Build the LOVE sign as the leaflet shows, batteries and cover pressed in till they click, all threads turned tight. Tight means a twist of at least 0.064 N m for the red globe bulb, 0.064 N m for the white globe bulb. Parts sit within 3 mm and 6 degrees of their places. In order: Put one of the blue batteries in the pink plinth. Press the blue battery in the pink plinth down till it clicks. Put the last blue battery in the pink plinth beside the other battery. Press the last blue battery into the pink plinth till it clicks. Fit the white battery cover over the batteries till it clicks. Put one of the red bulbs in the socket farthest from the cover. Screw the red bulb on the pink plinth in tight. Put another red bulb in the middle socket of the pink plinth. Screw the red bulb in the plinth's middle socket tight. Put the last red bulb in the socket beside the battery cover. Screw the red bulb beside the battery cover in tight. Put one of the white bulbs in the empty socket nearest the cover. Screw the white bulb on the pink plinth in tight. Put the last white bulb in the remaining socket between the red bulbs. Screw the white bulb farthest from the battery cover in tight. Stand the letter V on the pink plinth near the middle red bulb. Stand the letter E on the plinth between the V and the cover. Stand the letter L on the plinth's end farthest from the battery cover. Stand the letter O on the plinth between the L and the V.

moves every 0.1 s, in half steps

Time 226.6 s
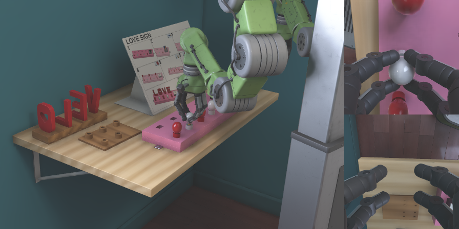C523 R610637709500600500451500413030t518477646i518523647m482523646r482477647e619598636 L522661624500600500420500560004t520510645i518489646m482492645r482510645e546612552

L499504497500620500500
L499504497500618500500
L499502497500618500500
L499502497500618500500
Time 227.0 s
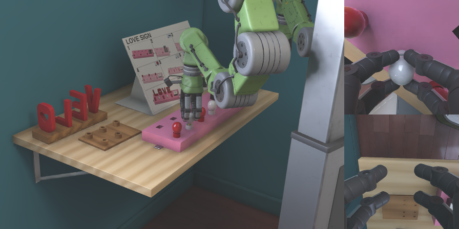C523 R610637709500600500451500413030t518477646i518523647m482523646r482477647e619598636 L522661623500600500494500600004t520509645i518489646m482491645r482510645e546609551

L499504497500620500500
L499502497500620500500
L499502497500618500500
L499502497500618500500
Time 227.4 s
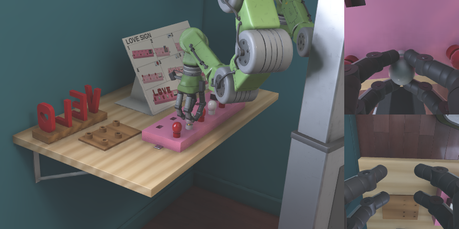C523 R610637709500600500451500413030t518477646i518523647m482523646r482477647e619598636 L522661623500600500565500576004t520510645i518489646m482491645r482510645e546605551

L499502497500620500500
L501502498500614500500
L501502498500592500500
L501502498501568498500
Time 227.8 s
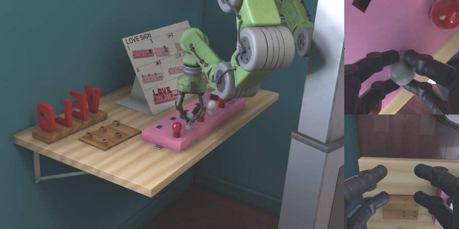C523 R610637709500600500451500413030t518477646i518523647m482523646r482477647e619598636 L522661623500600500600500496004t520510645i518489646m482491645r482510645e546602550

L501502498501556498500
L501502498500552500500e500478500
L501502498500540500500
L501502498500520500500
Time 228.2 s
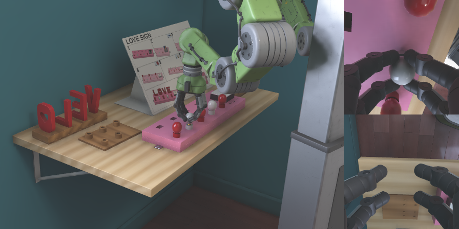C523 R610637709500600500451500413030t518477646i518523647m482523646r482477647e619597636 L521661623500600500592500460004t520510645i518490646m482492645r482510645e546598550

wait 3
Lt499496499i500508497m500506498r500494498
Lt499502500i500501499m500499500r500501500
Lt499508501i500493500m500491501r500508501
Lt499510501i500490501m500488502r500510501
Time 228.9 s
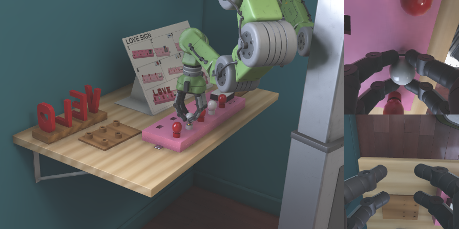C523 R610637709500600500451500413030t518477646i518523647m482523646r482477647e619597636 L521661623500600500591500458008t519512646i518488646m482490645r482512646e546598550

Lt499510501i500490501m500488502r500511501
Lr500506501
Lt500501500i500498500m500498500r500502500
hold
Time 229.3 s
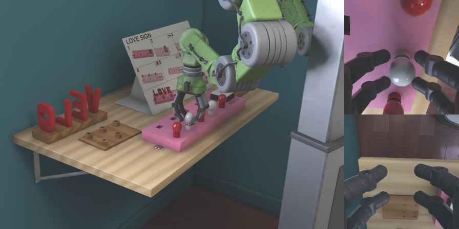C523 R610637709500600500451500413030t518477646i518523647m482523646r482477647e619597636 L522661623500600500591500458027t518522647i518479647m482479647r482521647e546598550

Re500502500 L501500498500474500500e500496500
L501500498500428500500
L501498498500396500500
L499498497500386500500
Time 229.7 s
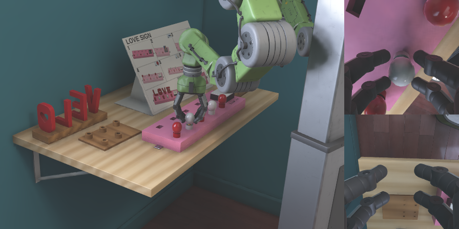C523 R610637709500600500451500413030t518477646i518523647m482523646r482477647e619598636 L522661623500600500600500502025t519521647i518479647m482479647r482521646e546599550

L499498497500384500500
L501498498499382502500
L501498498499382502500
L501498498502382501500
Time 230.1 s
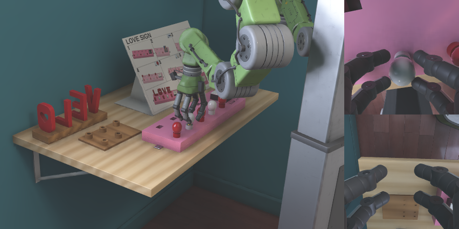C523 R610637709500600500451500413030t518477646i518523647m482523646r482477647e619597636 L522661623500600500562500578025t519521647i518479647m482479647r482521646e546603551

L501500498502384501500
L501500498500384500500
L501498498500382500500
L501498498500384500500
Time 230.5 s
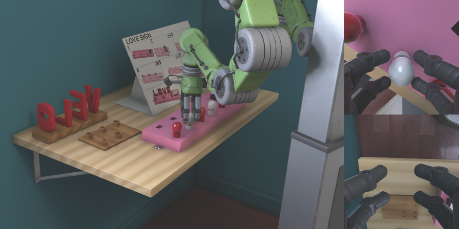C523 R610637709500600500451500413030t518477646i518523647m482523646r482477647e619598636 L521661623500600500479500598025t519521647i518479647m482479647r482521646e546607551

L501500498500384500500
L501500498500384500500
L501498498500382500500
L501498498500384500500
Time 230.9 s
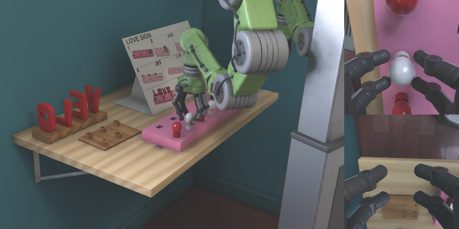C523 R610637709500600500451500413030t518477646i518523647m482523646r482477647e619598636 L522661623500600500412500547025t519521647i518479647m482479647r482521646e546611551

L501498498500384500500
L499500497500384500500
L501500498500384500500e499510504
L501498498500384500500
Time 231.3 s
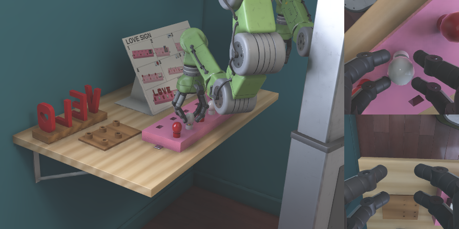C523 R610637709500600500451500413030t518477646i518523647m482523646r482477647e619598636 L521661623500600500404500473025t519521647i518479647m482479647r482521646e546614552

L501498498500382500500
L499498497500382500500
L501500498500384500500
L501500498500384500500
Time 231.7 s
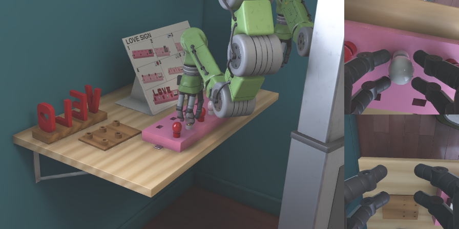C523 R610637709500600500451500413030t518477646i518523647m482523646r482477647e619598636 L522661623500600500469500405025t519521647i518479647m482479647r482521646e545617553

L501498498502384501500
L499498497502384501500
L501498498500384500500
L501498498500384500500
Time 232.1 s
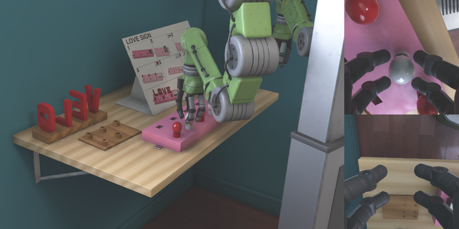C523 R610637709500600500451500413030t518477646i518523647m482523646r482477647e619598636 L522661623500600500553500415025t519521647i518479647m482479647r482521646e545620553

L501500498500394500500
L499500497500412500500
L501498498500426500500
L501498498500438500500
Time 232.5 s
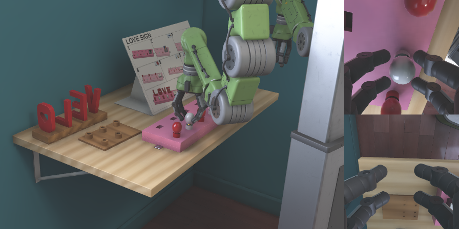C523 R610637709500600500451500413030t518477646i518523647m482523646r482477647e619598636 L522661623500600500595500469025t519521647i518479647m482479647r482521646e545622554

L501498498502464501500
hold
L501500498500500500500
hold
